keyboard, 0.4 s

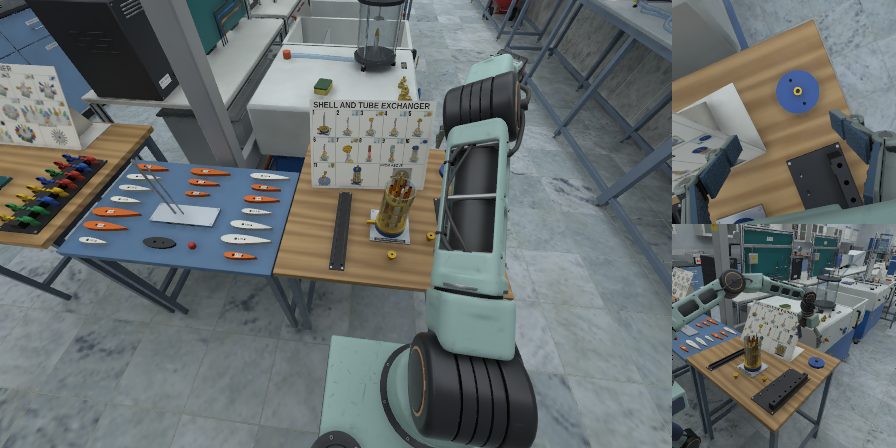R 411 540 708, 6 97 25, 97 0 -24, 121. Base. Camera 704, 0 81 59, 100 0 0

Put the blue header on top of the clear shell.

> d43 f67 w38 i5 e2 l1
